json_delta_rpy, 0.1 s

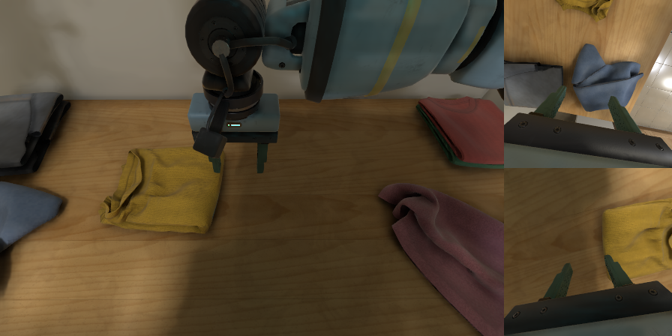R 466 20 94, 0 0 -100, 1 100 0, 60. L 415 449 206, 1 -1 -100, -100 0 -1, 78. Base. Head 0 52. Camera 221 -2 397, 62 0 -79, 0 -100 0

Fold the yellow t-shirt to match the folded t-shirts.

{"base": {"forward": 0.0, "left": 13.6, "turn_left": 0.1}}
